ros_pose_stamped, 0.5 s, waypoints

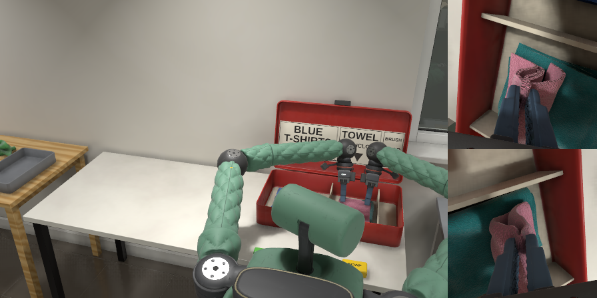R 824 -142 126, -41 7 -91, -91 -2 41, 10. L 824 -44 124, -41 -7 -91, 91 1 -41, 8. Base. Camera -812 -110 1146, 84 30 -44, 33 -95 -3
right_pose: {position: {x: 0.8243, y: -0.1417, z: 0.1257}, orientation: {x: 0.691, y: -0.691, z: -0.173, w: 0.125}}
right_gripper: {position: 0.0096}
left_pose: {position: {x: 0.8241, y: -0.0441, z: 0.1244}, orientation: {x: -0.681, y: -0.701, z: 0.171, w: 0.123}}
left_gripper: {position: 0.0083}
base: {forward: 0.0000, left: 0.0000, turn_left: 0.000}

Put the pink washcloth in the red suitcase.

right_pose: {position: {x: 0.8618, y: -0.1407, z: 0.0883}, orientation: {x: 0.690, y: -0.690, z: -0.177, w: 0.130}}
right_gripper: {position: 0.0060}
left_pose: {position: {x: 0.8613, y: -0.0439, z: 0.0866}, orientation: {x: -0.679, y: -0.700, z: 0.179, w: 0.127}}
left_gripper: {position: 0.0045}
base: {forward: 0.0000, left: -0.0001, turn_left: 0.000}
